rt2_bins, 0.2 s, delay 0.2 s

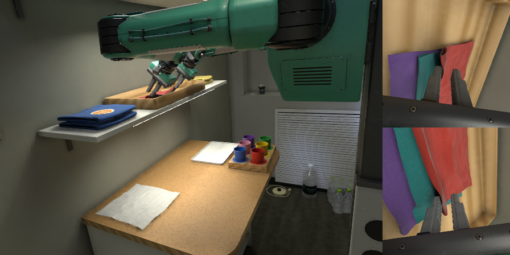R 706 -227 439, 67 3 -74, 74 4 67, 16. L 701 -37 439, 68 4 -74, 73 3 68, 16. Base. Camera -31 801 601, 52 -80 -30, -85 -52 -10

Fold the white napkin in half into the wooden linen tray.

0 124 128 132 128 128 128 218 123 128 133 128 128 128 218 128 128 128
